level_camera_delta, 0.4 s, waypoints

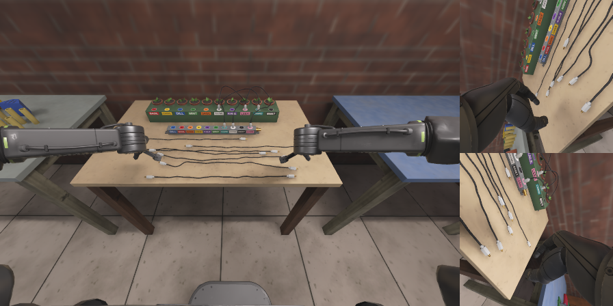R 284 442 405, 53 85 0, -1 0 100, 15, tips 12 21 105, 13 58 105, 5 37 62, -8 34 55, -18 33 50. L -341 442 410, -53 85 0, 1 0 -100, 15, tips 13 -20 104, 13 -58 105, 5 -37 62, -8 -33 55, -18 -33 50. Base. Camera 1408, 0 73 68, 100 0 0

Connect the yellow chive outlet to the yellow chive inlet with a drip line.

R500500501500500500500t500500500i500499501m500500500r500500500l500500500 L501500501500500500499t500500500i500500500m500501499l500500500 B458513500
